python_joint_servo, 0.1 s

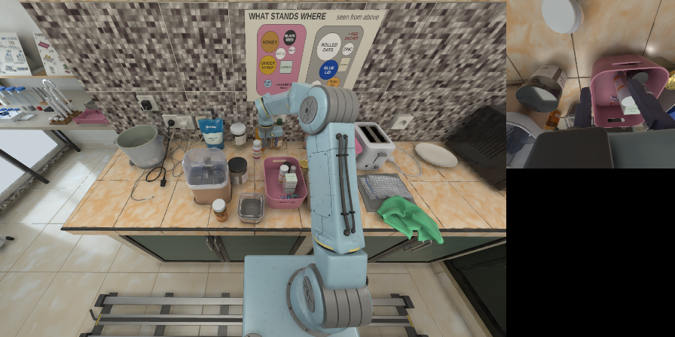R joints -2 42 18 82 -33 69 -5, 632 131 1030, -1 0 -100, 17 -99 0, 50. Torso joints 572. Base. Head 0 49. Camera 18 185 1557, 66 0 -75, 0 -100 0
arm.servo_j([-0.036, 0.736, 0.319, 1.425, -0.583, 1.212, -0.093])
arm.gripper.move(0.050)
torso.move(0.572)
base.move(0.000, 0.000, 0.000)
head.move(0.000, 0.849)

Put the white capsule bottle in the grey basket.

arm.servo_j([-0.103, 0.859, 0.304, 1.176, -0.639, 1.353, -0.180])
